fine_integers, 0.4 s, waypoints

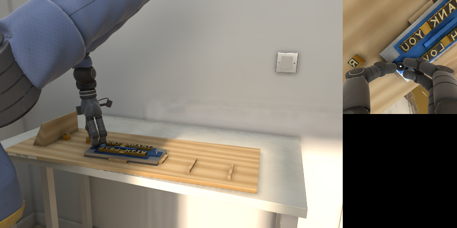R 601 -2 47, 2 -11 -99, -57 -82 8, 13, tips 0 -19 158, 15 17 160, -15 18 160. Base. Camera -232 -723 447, 87 42 -26, 44 -90 1
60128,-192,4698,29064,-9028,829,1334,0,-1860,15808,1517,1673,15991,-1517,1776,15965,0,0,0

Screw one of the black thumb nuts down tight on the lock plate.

60181,-269,4685,23577,-19654,1369,0,0,-1611,15693,1517,1473,15835,-1517,1459,15829,1,4,2
